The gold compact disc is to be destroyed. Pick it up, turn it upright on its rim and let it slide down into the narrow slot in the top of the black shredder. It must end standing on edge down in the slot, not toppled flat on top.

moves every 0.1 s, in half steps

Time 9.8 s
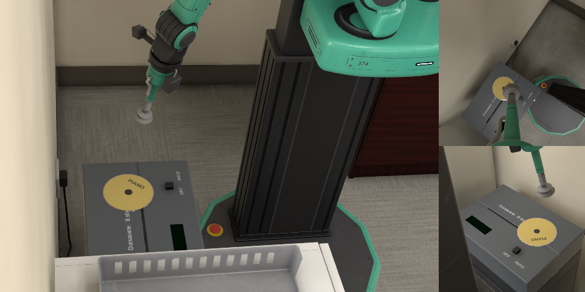C543 R488772562479597511566505575040e541636561

R502500499
R494508492499500498500
R483524481498498495500
R471544474496496491500
R463562466495496489500
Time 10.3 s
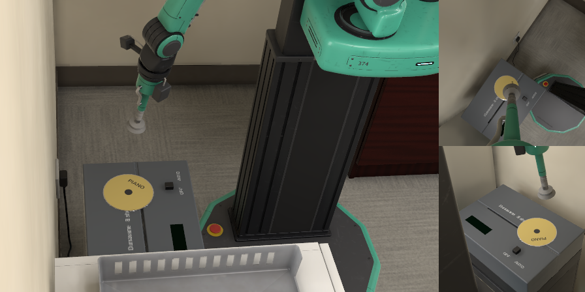C543 R483779558484598509565504576040e536642560

R462574464494496487500
R465580465492496488500
R471582469492496488500
R476584476492496488500
R483578481493496490500
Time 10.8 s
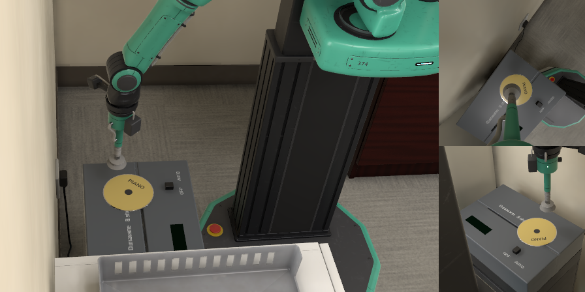C543 R474801550497600502563500578040e525667557

R491562489494496492500
R495538494
R499514498
R502502499498500501500
hold
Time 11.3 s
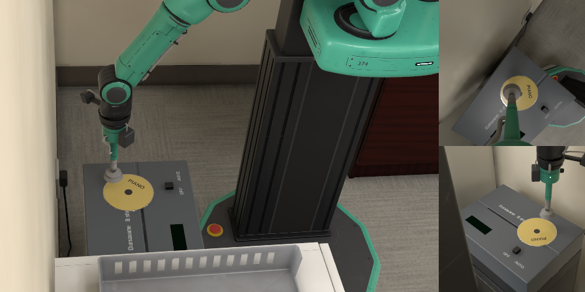C543 R473808549500600500561500579040e524679558

hold
R502502499501498502460
R503520497501490502500
R504542494500480500500
R504550494500480500500
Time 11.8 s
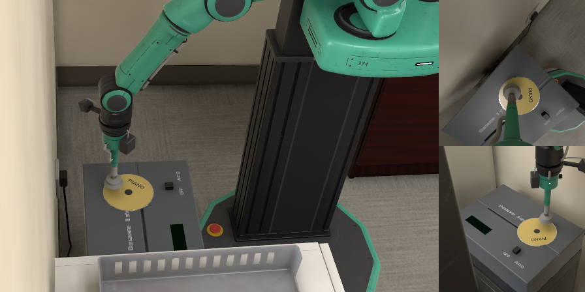C543 R474815549500600500554500584000e524684558

R502544495501484502500
R503532497501490502500
R501522497
R499510498
hold
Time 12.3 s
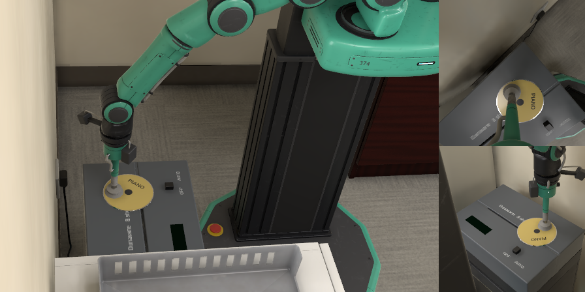C543 R474820548499600500548500587000e526693557

hold
R499484498499500503500
R499460498500500509500
R498450496496498520500
R505458498495498528500
